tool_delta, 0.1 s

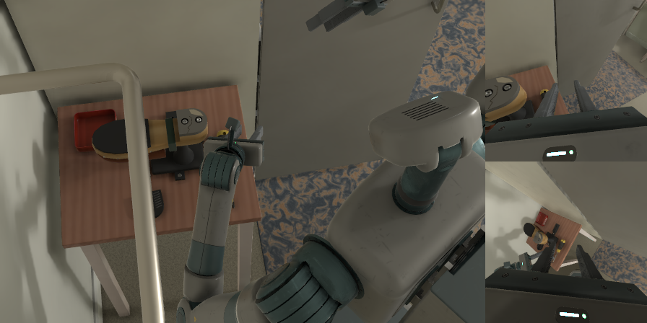R 187 1219 1000, -63 78 3, 71 55 44, 53. L 26 1422 838, 25 62 74, 97 -17 -18, 41. Base. Camera 1586, 1 88 47, 100 -1 0

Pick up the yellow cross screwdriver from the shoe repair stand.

R480519519520495495500 L453459517516501487500 B500500500
